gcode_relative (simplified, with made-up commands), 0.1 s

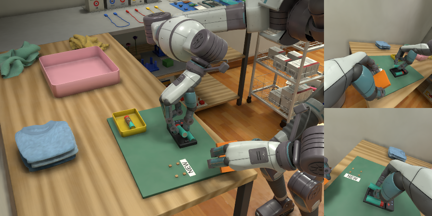R 669 -19 63, 0 20 -98, 98 -21 -5, 3, tips 21 42 153, 24 74 155, 9 56 79. L 631 164 74, -20 -70 -69, -96 29 -1, 51, tips 22 -20 153, 29 -91 155, 7 -92 155. Base. Camera 1112 672 667, -40 -73 -55, -87 49 -1

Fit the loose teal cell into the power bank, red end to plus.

T1 G91 G1 X1.2 Y-2.1 Z-4.1 A-0.7 B-0.2 C0.0 S0.4
T2 G91 G1 X0.0 Y0.0 Z0.0 A0.0 B0.0 C0.0 S36.5
